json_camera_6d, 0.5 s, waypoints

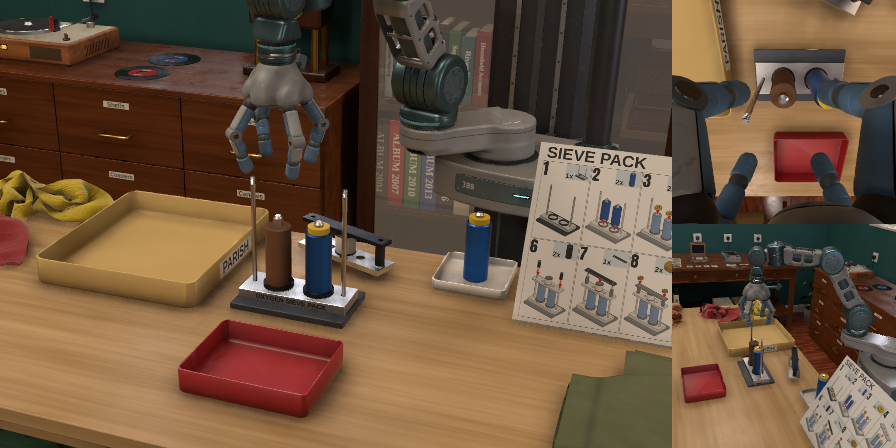R -92 -106 1577, 0 92 40, 43 36 -83, 89, tips 0 -54 157, 54 0 157, 0 54 157, -54 0 157. Base. Camera 777, 1 -92 -39
{"arm": {"position": [-0.092, -0.106, 1.577], "rotation": [0.904, -0.166, 0.394, 0.428, 0.360, -0.829], "gripper": 0.089, "thumb": [0.000, -0.054, 0.157], "index": [0.054, 0.000, 0.157], "middle": [0.000, 0.054, 0.157], "ring": [-0.054, 0.000, 0.157]}, "base": [0.000, 0.000, 0.000]}

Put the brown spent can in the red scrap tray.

{"arm": {"position": [-0.096, -0.097, 1.575], "rotation": [0.908, -0.155, 0.390, 0.420, 0.360, -0.833], "gripper": 0.088, "thumb": [0.000, -0.051, 0.157], "index": [0.051, 0.000, 0.157], "middle": [0.000, 0.051, 0.157], "ring": [-0.051, 0.000, 0.157]}, "base": [0.000, 0.000, 0.000]}
